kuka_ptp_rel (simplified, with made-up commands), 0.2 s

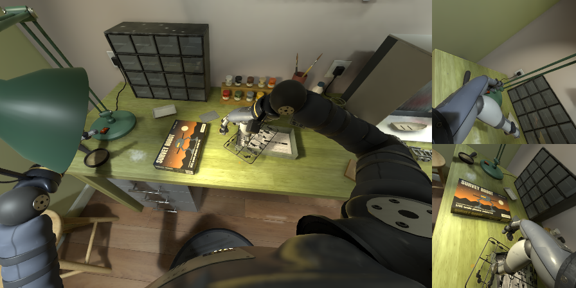R joints 50 58 -39 136 66 -83 31, 426 -175 89, 0 0 -100, 83 56 0, 74, tips 15 3 125, 24 92 126, 6 91 125, -10 40 66, -22 39 60. L joints -3 25 15 134 30 -47 101, 527 285 157, 73 -68 0, -67 -72 17, 96, tips 15 12 123, 21 -106 124, 4 -106 125, -13 -107 122, -28 -104 102. Torso joints 514. Camera 123 -20 469, 60 -17 -78, -27 -96 0

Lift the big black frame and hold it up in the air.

R: PTP_REL {A1 -1.29, A2 0.28, A3 -0.45, A4 0.20, A5 -1.25, A6 1.05, A7 -0.07}
R: GRIP(73.8)
